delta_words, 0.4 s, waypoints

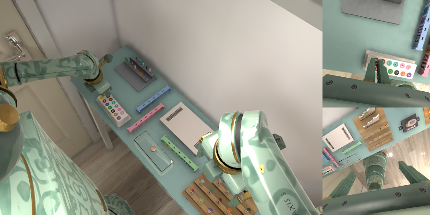R 127 565 156, 0 100 0, 48 0 -88, 110. L -210 871 573, 16 98 13, 64 -1 -77, 7. Base. Camera 932, 1 87 50, 100 -1 0

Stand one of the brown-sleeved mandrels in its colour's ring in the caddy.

R right 0 L down 2 tipaway 0 close 3 B500500500
